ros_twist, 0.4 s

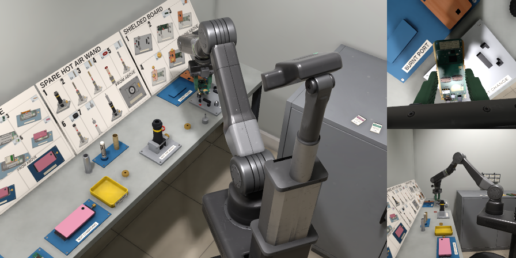R 692 -52 63, 0 0 -100, -10 -99 0, 43. Base. Camera -860 496 1385, 69 -23 -69, -31 -95 1

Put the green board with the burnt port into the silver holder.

twist: {linear: {x: -0.046, y: -0.061, z: -0.008}, angular: {x: 0.00, y: 0.00, z: -1.63}}
gripper: {position: 0.037}
cmd_vel: {linear: {x: 0.000, y: 0.000}, angular: {z: 0.000}}
